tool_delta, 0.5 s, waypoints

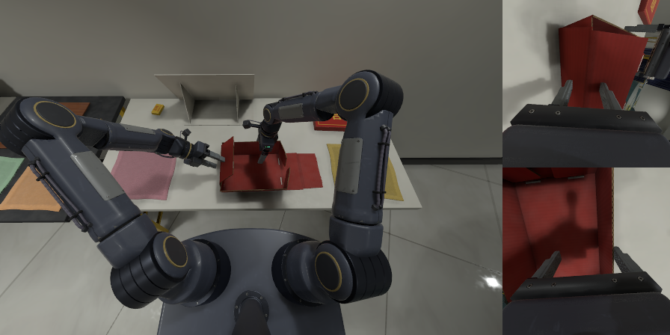R 38 694 486, -21 98 -1, -4 0 100, 100. L -137 682 417, 75 66 3, 66 -75 2, 53. Base. Head 0 60. Camera 776, 0 87 50, 100 0 0

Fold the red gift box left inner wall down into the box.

R500491501500500500499 L500499500500500500499 B500500500 E500500
